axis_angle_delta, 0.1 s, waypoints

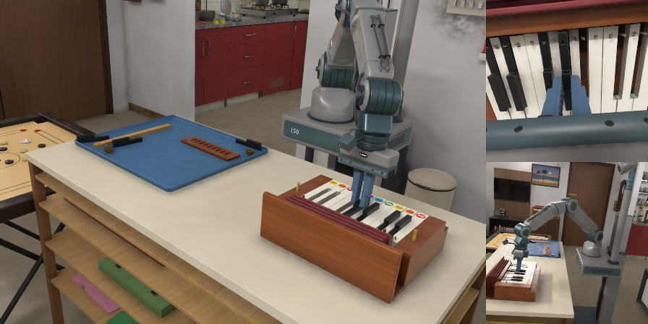R 571 389 107, 5 -1 -100, -1 -100 0, 10. Base. Camera 1388 765 551, -69 -60 -39, -67 74 4

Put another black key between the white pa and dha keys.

position: 0.1 0.0 -0.3; rotation: 0.10 0.99 0.01 1.2; gripper: 0.0
base: 0.0 0.0 0.0
